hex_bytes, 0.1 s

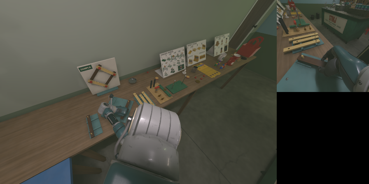R -117 738 446, 15 83 53, 96 -1 -26, 11, tips 15 28 124, 15 63 125, 7 45 63, -10 43 56, -21 39 54. Base. Head -74 48. Camera 783, 0 75 66, 100 0 0

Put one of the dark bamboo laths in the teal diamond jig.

7EA7FD8208177F880FFFF800800800800800800800800800800800800800800800800800800800800
